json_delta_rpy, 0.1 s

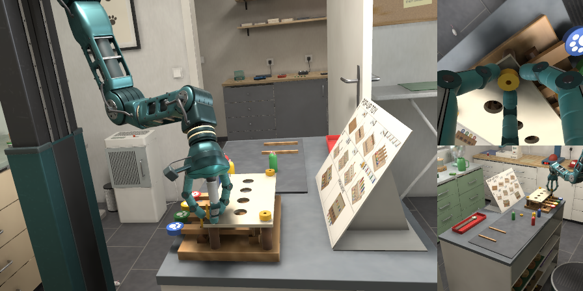R 441 -272 112, -1 0 -100, -40 92 1, 29, tips 0 -23 152, 19 11 152, -20 12 152. Base. Camera 612 -959 466, -19 94 -28, 98 17 -10

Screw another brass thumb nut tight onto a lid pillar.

{"arm": {"position": {"x": 0.1, "y": -0.5, "z": 0.2}, "rotation": {"roll": 0.1, "pitch": -0.1, "yaw": 5.9}, "grip": 0.15, "thumb": {"thumb_x": 0.0, "thumb_y": -2.0, "thumb_z": 0.1}}}
